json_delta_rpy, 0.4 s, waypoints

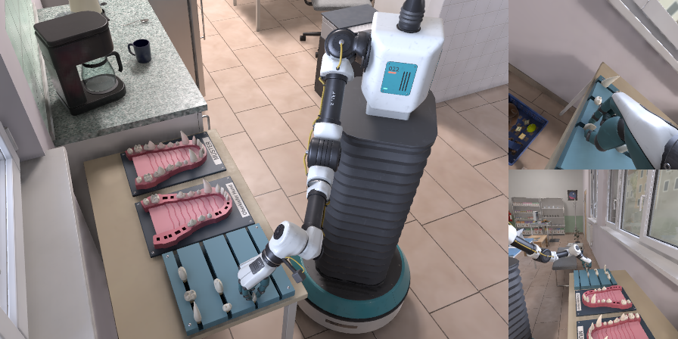R 645 -303 17, 1 -1 -100, 59 -81 2, 2, tips 15 34 124, 16 58 125, 6 44 72, -10 40 63, -21 39 57. Base. Camera 1284 -139 1145, -70 -18 -69, -24 97 0

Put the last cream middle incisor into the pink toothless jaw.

{"arm": {"position": {"x": -0.2, "y": -0.1, "z": 20.6}, "rotation": {"roll": 0.1, "pitch": 0.1, "yaw": 1.0}, "grip": 0.00, "thumb": {"thumb_x": 1.0, "thumb_y": 5.3, "thumb_z": -1.0}, "index": {"index_x": 1.0, "index_y": -4.5, "index_z": -1.0}, "middle": {"middle_x": 0.0, "middle_y": 0.1, "middle_z": -4.7}, "ring": {"ring_x": -0.9, "ring_y": 0.9, "ring_z": -3.7}, "little": {"little_x": 0.2, "little_y": 1.0, "little_z": -2.7}}}
